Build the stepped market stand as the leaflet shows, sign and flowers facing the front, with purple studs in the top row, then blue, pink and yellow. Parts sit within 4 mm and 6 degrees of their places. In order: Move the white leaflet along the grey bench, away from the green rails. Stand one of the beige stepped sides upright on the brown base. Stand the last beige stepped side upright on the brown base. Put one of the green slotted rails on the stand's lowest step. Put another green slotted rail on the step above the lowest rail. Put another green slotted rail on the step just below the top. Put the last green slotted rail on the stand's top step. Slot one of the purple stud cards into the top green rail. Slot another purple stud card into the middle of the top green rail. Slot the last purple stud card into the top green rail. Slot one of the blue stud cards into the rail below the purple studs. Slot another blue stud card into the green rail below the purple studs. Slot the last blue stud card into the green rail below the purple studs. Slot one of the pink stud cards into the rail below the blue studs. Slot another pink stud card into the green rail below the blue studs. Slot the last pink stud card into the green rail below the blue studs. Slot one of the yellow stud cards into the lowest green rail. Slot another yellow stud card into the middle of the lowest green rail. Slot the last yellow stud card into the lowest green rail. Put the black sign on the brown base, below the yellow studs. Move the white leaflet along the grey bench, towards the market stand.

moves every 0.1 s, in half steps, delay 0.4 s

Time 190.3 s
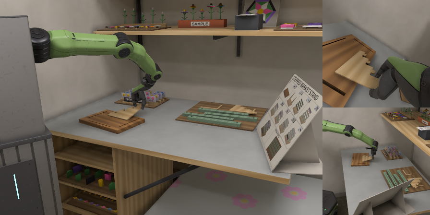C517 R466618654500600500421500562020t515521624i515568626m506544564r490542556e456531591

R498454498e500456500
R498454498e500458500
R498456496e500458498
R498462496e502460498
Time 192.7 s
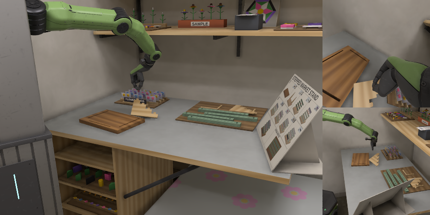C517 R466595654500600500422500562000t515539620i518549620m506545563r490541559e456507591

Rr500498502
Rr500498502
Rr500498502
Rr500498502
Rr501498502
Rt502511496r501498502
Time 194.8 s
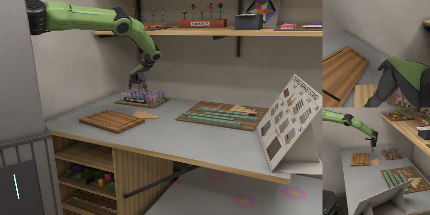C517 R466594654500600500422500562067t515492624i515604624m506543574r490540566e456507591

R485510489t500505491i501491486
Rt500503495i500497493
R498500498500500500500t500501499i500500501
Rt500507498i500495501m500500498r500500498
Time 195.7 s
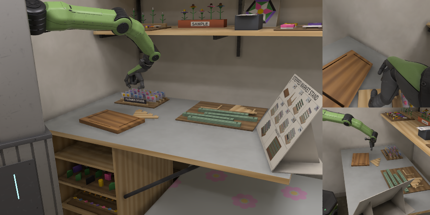C517 R462595651495600497419498558029t516517608i516578610m506543574r490540566e456507591

R505498491t500499500 B473501454
R507498491 B467502444
B463502436
B460503431
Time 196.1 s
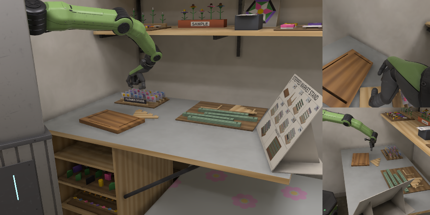C517 R466595648495600497420498560027t516517607i516576607m506543574r490540565e459507587

R498498499 B458503428
B457503427
B458503429
B461503433
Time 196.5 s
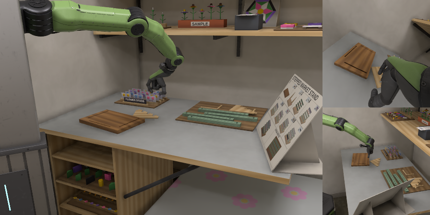C517 R495595615495600498431498573029t516516607i516577608m506543574r490540566e478507557

B465502441
B471502452
B477501462
R497500507 B484501474
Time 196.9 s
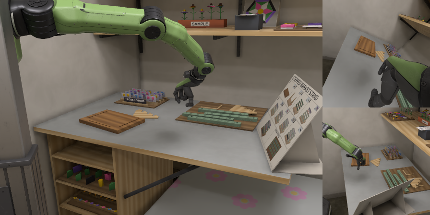C517 R524595565494600499449498586029t516516607i516577608m506543574r490540566e494507512

B493500488
R498500507 B503500497
B515500500
B528500498
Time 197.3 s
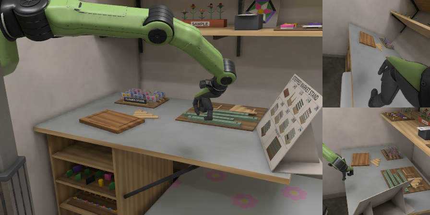C517 R537595526494600500463498593029t516516607i516577608m506543574r490540566e499507479

R499500506 B540500497
B550500497
B557500497
B561500497
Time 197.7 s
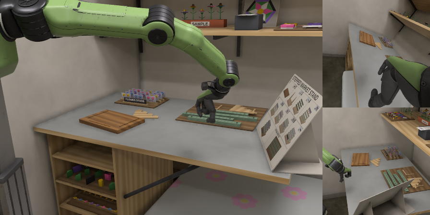C517 R538595525494600501465497594029t516516607i516577608m506543574r490540566e500507478

B562500498
B561500499
B556500499
B548500499
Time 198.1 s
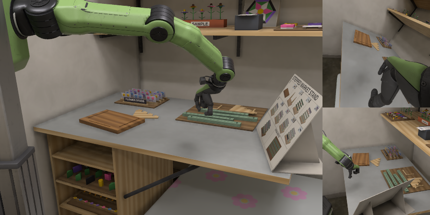C517 R539595545494600500465498594029t516516607i516577608m506543574r490540566e500507498

B538500500
B527500500
B514500500
B504500504
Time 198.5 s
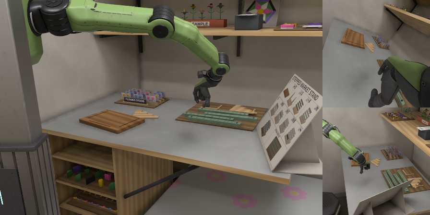C517 R540595571494600500465498594029t516516607i516577608m506543574r490540566e501507524

B499500514
B499500527
R496500505 B500500539
B500500549
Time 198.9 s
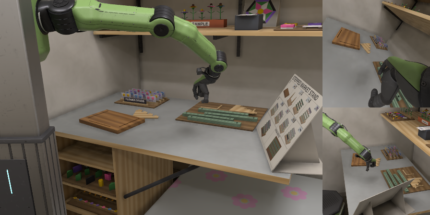C517 R540595584494600500466498594029t516516607i516577608m506543574r490540566e502507536

B500500558
R498498501500498500500 B500500566
B500500571
B499500575
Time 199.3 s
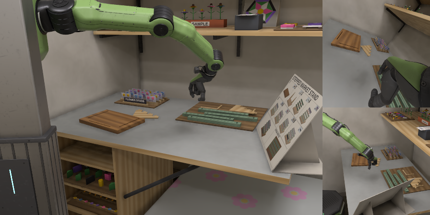C517 R536595594494600500459498591029t516516607i516577608m506543574r490540566e500507545

B500500576
B500500576
B500500573
B500500569
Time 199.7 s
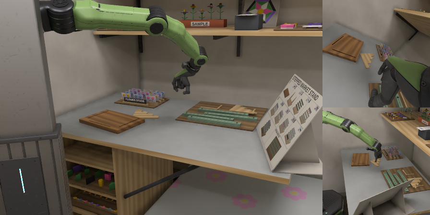C517 R518595625494600499442498581029t516516607i516577608m506543574r490540566e493507569

B500500562
B500500553
B500500543
R502500498 B500500533
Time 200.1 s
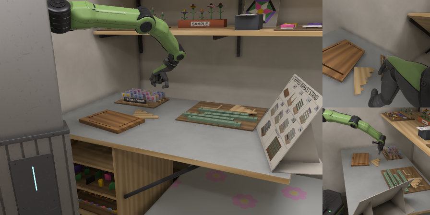C517 R491595655495600497425498566029t516516607i516577608m506543574r490540566e479507595

B500500520
R504500498 B500500508
R504500498500502500500
hold
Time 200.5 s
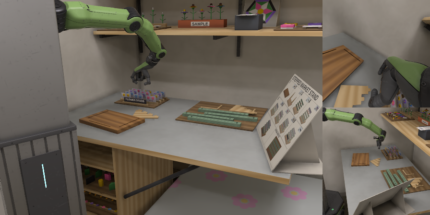C517 R467595673496600496415498552029t516516607i516577608m506543574r490540566e465507612

hold
hold
hold
E492500
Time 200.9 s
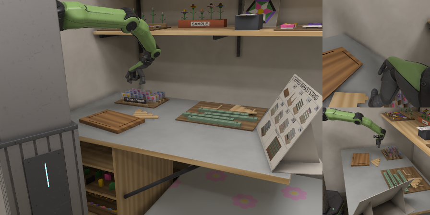C517 R462595676496600496413498549029t516516607i516577608m506543574r490540566e462507615

E468500
E435500
E404500
E388500
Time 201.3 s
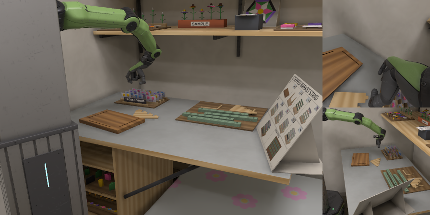C517 R462595676496600496413498550029t516516607i516577608m506543574r490540566e462507615

E391500
E412500
E446500
hold
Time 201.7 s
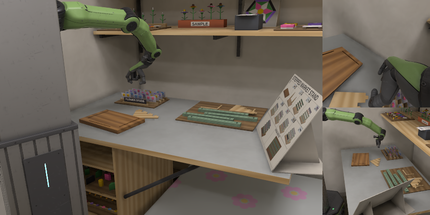C517 R462595676496600496413498550029t516516607i516577608m506543574r490540566e462507615

hold
hold
hold
hold
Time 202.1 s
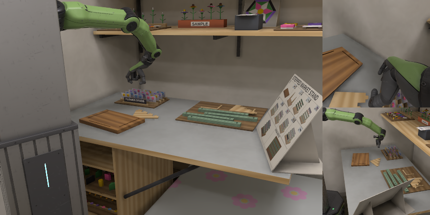C517 R462595676496600496413498550029t516516607i516577608m506543574r490540566e462507615

hold
R502480503500498503500
R507458510500496507500
R513446521512496513500
R516444528525496517500
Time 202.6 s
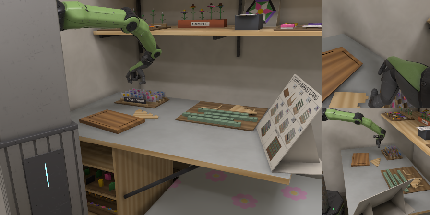C517 R462595676496600496413498550029t516516607i516577608m506543574r490540566e462507615

R514444522529494519500
R509444513527492520500
R506454505520492517500
R504468499514494512500
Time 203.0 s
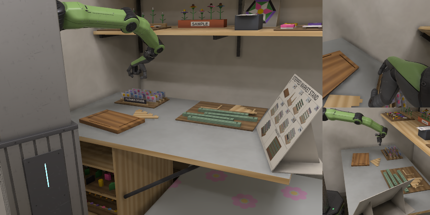C517 R464586680489599502413489547029t516516607i516577608m506543574r490540566e462507615

R500484497508496507500
hold
hold
hold
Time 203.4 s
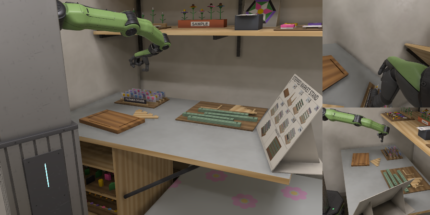C517 R466575683475595518413470539029t516516607i516577608m506543574r490540566e463510613

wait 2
R500504500
R500514500e500516500
R500526500e500528500
R500536500e500538500
R500544500e500540500
